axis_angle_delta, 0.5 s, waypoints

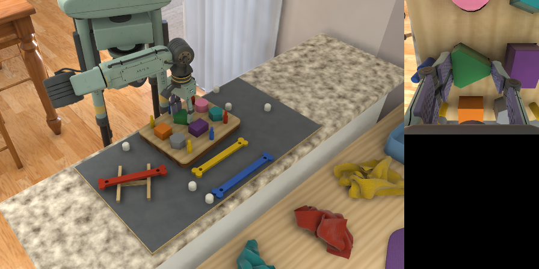R 463 143 75, 0 0 -100, 86 51 0, 54. Base. Camera 1500 -88 954, -71 20 -68, 28 96 0

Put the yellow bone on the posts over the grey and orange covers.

position: 0.6 0.3 2.9; gripper: 5.9
base: 0.0 0.0 0.0
